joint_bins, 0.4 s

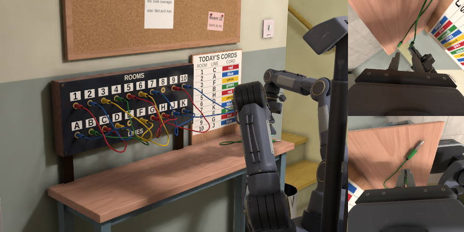R joints 25 31 13 52 -12 96 -106, 518 -405 66, -1 26 -97, -100 -1 0, 5. L joints -52 42 3 89 -75 6 11, 445 -300 94, 49 -74 -45, 71 5 70, 33. Torso joints 255. Base. Camera -703 1314 630, 70 -67 -24, -69 -72 0

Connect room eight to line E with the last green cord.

128 128 128 128 128 128 128 0 168 158 168 97 125 133 84 77 128 128 128 128
